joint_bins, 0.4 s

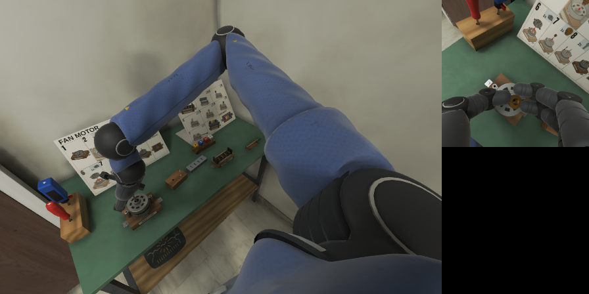R joints 99 27 -109 132 -69 -35 -121, 637 -3 159, 47 18 -87, 63 -75 19, 8, tips 0 -18 158, 15 6 159, -15 18 160. Torso joints 757. Base. Camera 122 -56 758, 57 -45 -69, -62 -79 0

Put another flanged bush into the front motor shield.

128 126 127 126 126 130 129 0 128 128 128 128 128 128 128 128 128 128 128 128 128
